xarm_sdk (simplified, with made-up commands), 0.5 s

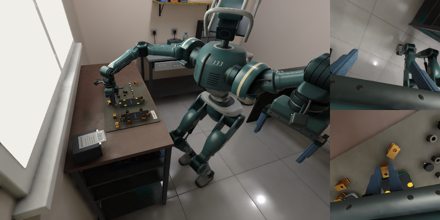R 550 -336 40, 0 0 -100, -46 -89 0, 15. L 305 464 318, 0 0 -100, 0 -100 0, 110. Base. Camera 736 529 649, -44 -64 -62, -84 54 4
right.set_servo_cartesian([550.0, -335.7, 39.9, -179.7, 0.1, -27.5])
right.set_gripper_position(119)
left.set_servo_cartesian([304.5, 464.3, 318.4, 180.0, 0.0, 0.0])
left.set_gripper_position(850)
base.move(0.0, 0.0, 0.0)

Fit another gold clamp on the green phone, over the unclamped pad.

right.set_servo_cartesian([537.8, -336.3, 39.8, -179.8, 0.0, -9.5])
right.set_gripper_position(73)
base.move(-0.1, -0.2, 0.0)
